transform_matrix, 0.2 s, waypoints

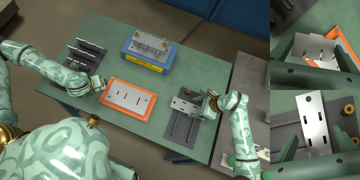R 523 -296 55, 0 42 -91, 100 -1 0, 76. L 433 153 83, 40 2 -92, 59 -77 23, 88. Base. Camera 176 -101 859, 37 10 -92, 38 -92 5
right matrix: 0.010 1.000 0.000 0.523 0.906 -0.009 0.424 -0.296 0.424 -0.004 -0.906 0.055; gripper: 0.076
left matrix: 0.703 0.590 0.398 0.433 0.634 -0.773 0.025 0.153 0.322 0.235 -0.917 0.083; gripper: 0.088
base: 0.000 0.000 0.000

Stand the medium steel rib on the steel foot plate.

right matrix: 0.010 1.000 0.000 0.523 0.906 -0.009 0.423 -0.296 0.423 -0.004 -0.906 0.054
left matrix: 0.656 0.659 0.367 0.436 0.725 -0.686 -0.065 0.141 0.209 0.309 -0.928 0.088; gripper: 0.077
